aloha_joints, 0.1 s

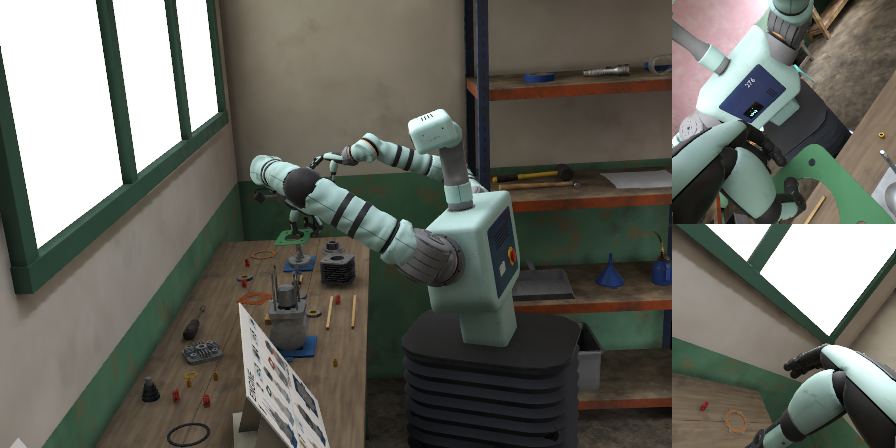R joints 60 85 -28 95 -141 64 -145, 628 -421 325, 52 7 -85, 83 -28 48, 81, tips 13 -10 103, 18 89 104, 3 90 105. L joints 128 42 -105 73 -68 130 13, 437 75 289, -1 0 -100, 99 17 -1, 8, tips 14 -25 91, 15 -53 91, 5 -37 53. Torso joints 228. Base. Camera -457 1790 886, 41 -87 -28, -91 -41 -7
[2.240, 0.741, -1.829, 1.283, -1.181, 2.276, 0.232, 0.10, 0.014, -0.025, 0.091, 0.015, -0.053, 0.091, 0.005, -0.037, 0.053, 1.056, 1.481, -0.480, 1.661, -2.461, 1.116, -2.537, 1.00, 0.013, -0.010, 0.103, 0.018, 0.089, 0.104, 0.003, 0.090, 0.105, 0.228, 0.000, 0.000, 0.000]

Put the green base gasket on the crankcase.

[2.184, 0.721, -1.816, 1.240, -1.128, 2.163, 0.379, 0.00, 0.015, -0.032, 0.088, 0.015, -0.048, 0.089, 0.005, -0.037, 0.053, 1.055, 1.482, -0.479, 1.661, -2.460, 1.115, -2.537, 1.00, 0.013, -0.010, 0.103, 0.018, 0.089, 0.104, 0.003, 0.090, 0.105, 0.228, 0.000, 0.000, 0.000]
